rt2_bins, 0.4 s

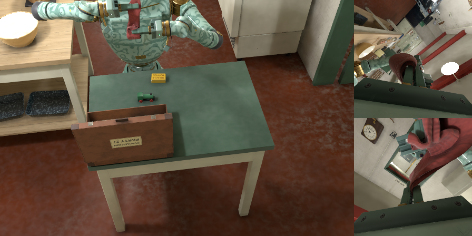R 447 10 576, 0 100 -1, -61 -1 -79, 4. L 500 -8 487, 0 -100 -1, 58 0 81, 4. Base. Camera 1883 31 1542, -64 6 -77, 12 99 -2

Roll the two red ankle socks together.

0 109 127 119 128 86 130 254 128 128 128 128 146 128 255 128 128 128
